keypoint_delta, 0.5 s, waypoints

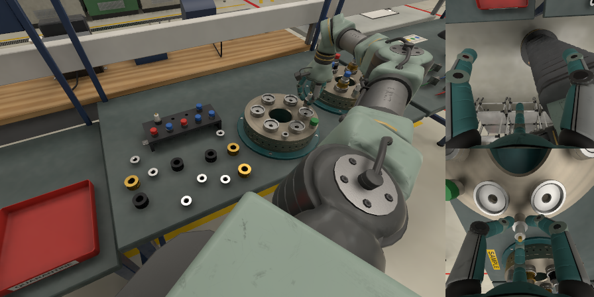R 326 482 671, 0 100 0, 9 0 100, 23, tips 0 -19 146, 18 9 147, -16 10 146. L -343 220 17, 0 100 0, 60 0 80, 142, tips 0 82 147, 71 -41 147, -71 -41 147. Base. Head -53 49. Camera 585, 0 75 66, 100 0 0

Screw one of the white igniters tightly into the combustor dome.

R500500500533499501469500495t500498499i502501499m497502499 L500500500 B500500500
